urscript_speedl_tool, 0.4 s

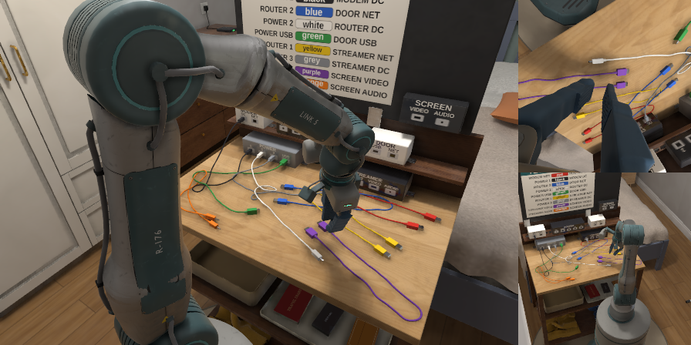R 135 524 582, 1 97 24, -21 -24 95, 19. Base. Camera 645, -3 56 83, 100 5 0

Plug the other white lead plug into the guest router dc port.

speedl(in_tool([0.037, -0.014, 0.066, 0.02, -0.29, 1.10]), a=5)
rq_move(202)
set_base([0.000, 0.000, 0.000])
